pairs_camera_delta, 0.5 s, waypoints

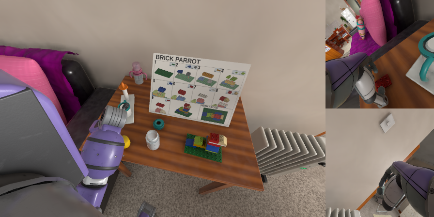R 717 86 432, 52 20 83, 48 -87 -8, 0, tips 18 38 106, 19 56 108, 6 43 74, -10 40 66. L -260 121 588, 0 62 78, 97 18 -14, 26, tips 16 -19 106, 16 -75 107, 6 -44 75, -10 -40 66. Base. Head 29 52. Camera 554, 0 -62 -78

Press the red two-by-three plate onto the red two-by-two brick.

R: position x=+0 y=+0 z=+0 thumb thumb_x=+0 thumb_y=+0 thumb_z=+0 index index_x=+0 index_y=+0 index_z=+0 middle middle_x=+0 middle_y=+0 middle_z=+0 ring ring_x=+0 ring_y=+0 ring_z=+0 | L: position x=+0 y=+14 z=+18 grip=-1 thumb thumb_x=+0 thumb_y=+0 thumb_z=+0 index index_x=+0 index_y=+1 index_z=+0 middle middle_x=+0 middle_y=+0 middle_z=+0 ring ring_x=+0 ring_y=+0 ring_z=+0 | base forward=+0 left=+0 turn_left=+0.0
